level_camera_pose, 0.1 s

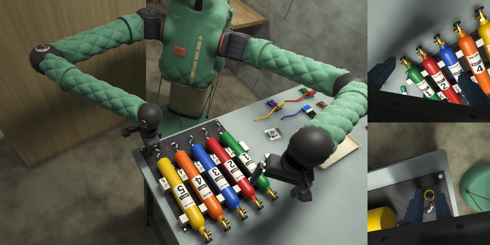R -45 815 536, 0 100 0, -46 0 89, 19. L 334 610 305, 0 100 0, -96 0 26, 110. Camera 832, 9 76 65, 99 -12 0
R489704384500600500454500589019 L584652326500600500404500526110

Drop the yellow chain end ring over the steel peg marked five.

R493696382500600500454500589000 L584653326500600500404500526110
